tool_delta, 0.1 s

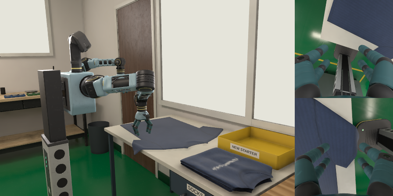R -43 437 1377, 0 100 0, -89 0 -45, 60, tips 19 -37 131, 19 39 131, -19 39 131, -19 -40 131. L -205 226 1743, 0 100 0, 79 0 -62, 61, tips 19 38 131, 19 -40 132, -19 -40 132, -19 40 132. Base. Camera 532, -1 16 99, 100 3 0

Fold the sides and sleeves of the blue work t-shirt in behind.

R500500504500500500484t500505500i500489500m500489500r500511500 L517487540500500477484t500494500i500511500m500511500r500489500 B500500500
